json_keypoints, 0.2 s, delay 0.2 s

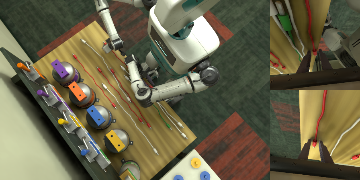R 314 -358 18, 10 -53 -84, 98 19 0, 32. L 213 59 19, -22 60 -77, -94 -34 0, 32. Base. Camera 485 299 1354, -12 -20 -97, -85 53 0
{"right": {"points": [302.3, -294.0, 118.6, 289.1, -362.4, 17.5, 339.8, -352.8, 17.6]}, "left": {"points": [239.0, -13.5, 110.6, 188.4, 50.2, 18.7, 236.8, 67.8, 18.7]}, "base": [0.0, 0.0, 0.000]}

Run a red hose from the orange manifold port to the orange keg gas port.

{"right": {"points": [302.2, -294.2, 118.5, 304.6, -359.6, 17.4, 324.2, -355.8, 17.5]}, "left": {"points": [238.6, -13.6, 110.5, 203.1, 55.7, 18.7, 221.9, 62.5, 18.7]}}
